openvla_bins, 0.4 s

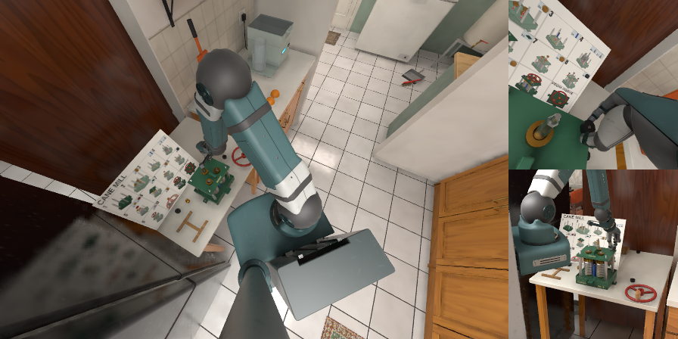R -239 -64 860, -2 43 90, -72 -63 29, 12, tips 14 27 125, 17 63 127, 7 45 70. Base. Camera 929, 0 -44 -90

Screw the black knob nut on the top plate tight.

128 128 128 128 128 128 49 120 113 131 130 142 131 128 128 128 128 128 128
